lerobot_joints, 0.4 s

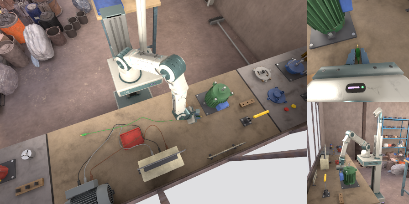R joints -29 53 -4 113 115 44 20, 499 361 20, 15 74 -65, 98 -20 0, 17. Torso joints 543. Base. Camera 689 -75 1044, -37 16 -92, 35 94 2
{"j1.pos": -28.9, "j2.pos": 52.5, "j3.pos": -3.8, "j4.pos": 112.7, "j5.pos": 114.5, "j6.pos": 44.0, "j7.pos": 19.7, "grip.pos": 15, "t1.pos": 543.1, "forward.pos": 0.0, "left.pos": 0.0, "turn_left.pos": 0.0}

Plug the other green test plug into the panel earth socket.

{"j1.pos": -28.8, "j2.pos": 52.2, "j3.pos": -3.8, "j4.pos": 112.8, "j5.pos": 114.3, "j6.pos": 43.8, "j7.pos": 20.0, "grip.pos": 0, "t1.pos": 543.2, "forward.pos": 0.0, "left.pos": 0.0, "turn_left.pos": 0.0}
